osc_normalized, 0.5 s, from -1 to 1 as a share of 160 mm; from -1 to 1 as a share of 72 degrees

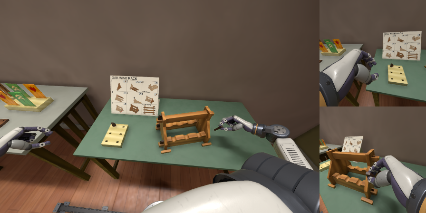R 322 -514 971, 34 68 -65, 94 -20 28, 4, tips 16 36 124, 24 55 126, 7 56 125, -10 42 56, -22 42 51. L 527 319 1082, 22 -57 -79, -96 0 -26, 26, tips 15 -26 124, 23 -67 126, 6 -68 125, -10 -40 66, -21 -39 60. Base. Head -23 44. Camera 126 -32 1493, 66 -28 -69, -39 -92 0

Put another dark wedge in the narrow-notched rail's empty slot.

[0.056, 0.010, -0.138, -0.052, -0.028, -0.028, 1.00, 0.008, 0.001, -0.005, 0.000, 0.000, 0.000, -0.005, -0.007, -0.002, 0.000, 0.000, 0.000, 0.000, 0.000, 0.000, 0.000, 0.000, 0.000, 0.000, 0.000, 0.000, 0.44, 0.000, 0.000, 0.000, 0.000, 0.000, 0.000, 0.000, 0.000, 0.000, 0.000, 0.000, 0.000, 0.000, 0.000, 0.000, 0.000, 0.000, 0.000, 0.000, 0.000]
